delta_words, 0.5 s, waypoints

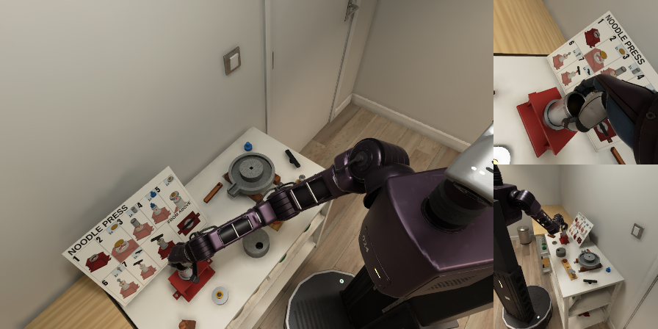R -270 948 304, 0 100 -1, -97 0 22, 41, tips 12 12 104, 21 66 105, 5 66 105, -8 34 48, -18 34 43. Base. Camera 1097, -5 80 59, 100 7 0

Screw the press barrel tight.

R left 1 up 1 cw 23 open 10t500493500i500506500m500507500r500500500l500500500
